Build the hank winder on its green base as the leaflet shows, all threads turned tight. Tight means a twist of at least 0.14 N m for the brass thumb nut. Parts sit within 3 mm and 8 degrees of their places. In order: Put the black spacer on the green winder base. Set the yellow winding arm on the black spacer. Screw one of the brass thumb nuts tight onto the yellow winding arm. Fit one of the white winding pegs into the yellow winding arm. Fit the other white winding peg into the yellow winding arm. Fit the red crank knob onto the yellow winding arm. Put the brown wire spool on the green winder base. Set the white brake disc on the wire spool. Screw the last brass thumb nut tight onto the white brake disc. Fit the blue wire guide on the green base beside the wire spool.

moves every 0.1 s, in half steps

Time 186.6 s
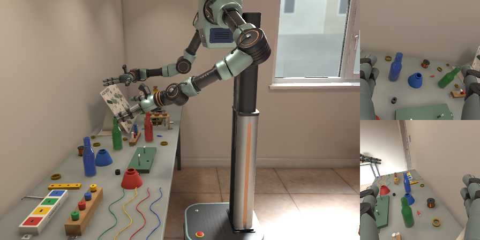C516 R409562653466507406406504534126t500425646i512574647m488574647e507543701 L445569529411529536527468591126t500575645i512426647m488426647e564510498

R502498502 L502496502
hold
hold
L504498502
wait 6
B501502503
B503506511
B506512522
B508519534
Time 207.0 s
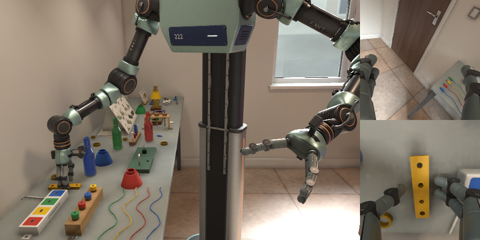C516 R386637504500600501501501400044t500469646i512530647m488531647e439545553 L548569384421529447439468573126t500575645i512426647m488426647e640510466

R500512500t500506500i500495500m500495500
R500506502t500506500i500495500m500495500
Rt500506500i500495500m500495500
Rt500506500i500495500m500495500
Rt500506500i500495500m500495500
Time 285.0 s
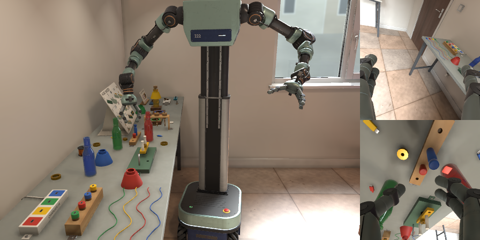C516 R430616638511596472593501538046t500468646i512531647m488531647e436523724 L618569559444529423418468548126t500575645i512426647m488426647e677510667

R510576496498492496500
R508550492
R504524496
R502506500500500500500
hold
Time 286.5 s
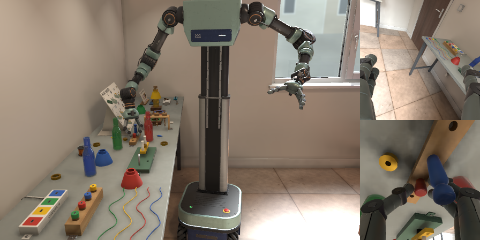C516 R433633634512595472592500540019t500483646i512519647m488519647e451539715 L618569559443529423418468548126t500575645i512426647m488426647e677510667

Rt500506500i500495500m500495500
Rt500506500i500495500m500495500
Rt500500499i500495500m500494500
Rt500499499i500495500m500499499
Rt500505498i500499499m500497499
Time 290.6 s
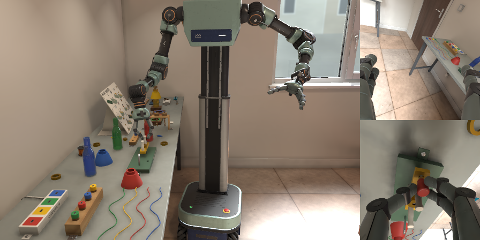C516 R453623593513596476596493527010t500488646i512514646m488516647e469550681 L618569559443529423418468548126t500575645i512426647m488426647e677510667

R500504504
R498504502
R498508502
R500508502
R500506502
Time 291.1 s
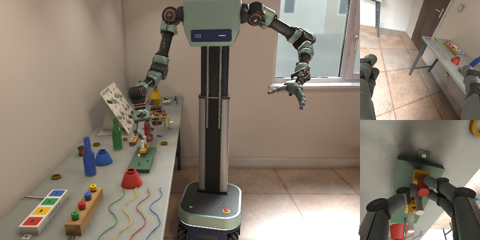C516 R453625593513596476596493527010t500488646i512514646m488516647e469550681 L618569559443529423418468548126t500575645i512426647m488426647e677510667

R500504502
R500504502
hold
R500502500
R500502500
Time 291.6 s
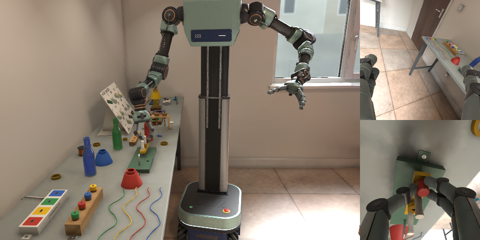C516 R454626593513596476596493527010t500488646i512514646m488516647e469550680 L618569559443529423418468548126t500575645i512426647m488426647e677510667

hold
hold
Rt500508497i500494498m500492497
Rt500503499i500498499m500497499
Rt500499500i500501500m500501500
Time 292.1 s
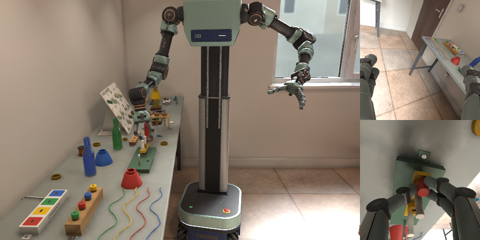C516 R454627593513596476596493527010t500488646i512514646m488516647e469550680 L618569559443529423418468548126t500575645i512426647m488426647e677510667

Rt500498500i500502500m500502500
Rt500497500i500503500m500503500
Rt500496500i500504500m500504500
Rt500486500i500513500m500512500
R498492502t500480500i500520500m500518500
R500476502t500475499i500525500m500524499
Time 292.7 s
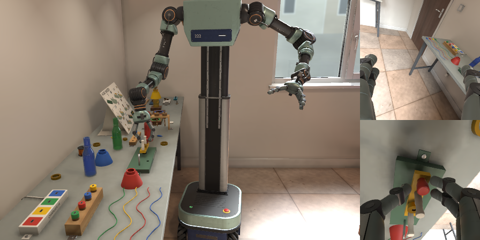C516 R454626593513596475596493527036t500474646i512527647m488527647e469550680 L618569559443529423418468548126t500575645i512426647m488426647e677510667

R498458502500502500500t500478499i500521500m500521499
R492436508498514508500i500513499m500513499
R485420515497526516500i500506500
R471428525495536522500t500497500i500502500
R457446532493538524500
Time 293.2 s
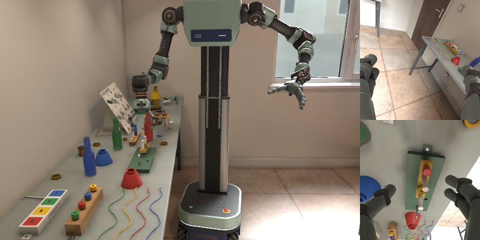C516 R450610595499596472599504510077t500453645i512547647m488547646e469550689 L618569559443529423418468548126t500575645i512426647m488426647e677510667

R461464527493528518500
R471474519494516512500
R484486511498508506500
hold
hold
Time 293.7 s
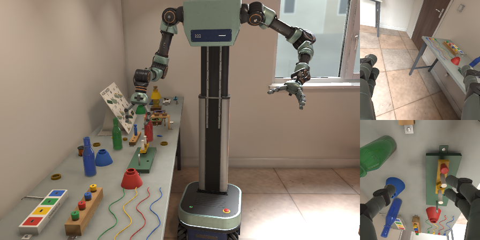C516 R443604599485594470599514494078t500452645i512547647m488547646e468550695 L618569559443529423418468548126t500575645i512426647m488426647e677510667

hold
B501500500
B507501500
B518503500
B532506500
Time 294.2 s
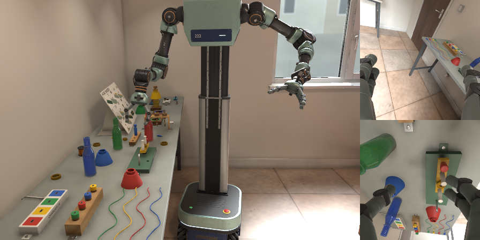C516 R443604597485594469599514495078t500452645i512547647m488547646e468550692 L618568557443529423418469548126t500575645i512426647m488426647e677510663

B544508500
B552510500
B559511500
B561511500
B561511500
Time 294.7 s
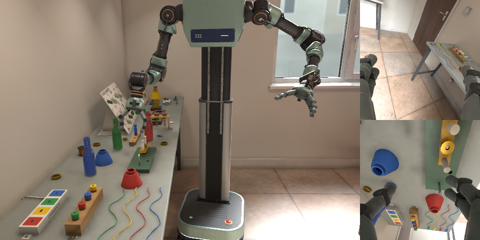C516 R442604567485594470599514495078t500452645i512547647m488547646e467550663 L617570526444529423418468548126t500575645i512426647m488426647e675510634

B559510500
B553509500
B544508500
B534507500
B521504500
